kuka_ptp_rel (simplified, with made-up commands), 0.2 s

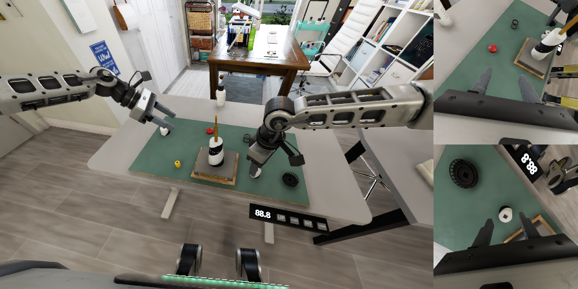R joints 94 35 -110 112 -94 73 -153, 384 -113 66, 0 0 -100, -77 64 0, 55. L joints 92 57 -106 87 -45 52 -70, 509 196 137, 13 -70 -71, -98 -18 1, 58. Torso joints 334. Base. Head 4 49. Camera 118 5 470, 65 4 -75, 7 -100 0

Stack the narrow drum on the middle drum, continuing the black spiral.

R: PTP_REL {A1 0.06, A2 0.02, A3 0.03, A4 0.06, A5 0.03, A6 0.04, A7 0.04}
L: PTP_REL {A1 -2.83, A2 -3.56, A3 0.58, A4 -12.64, A5 4.62, A6 5.27, A7 -8.78}
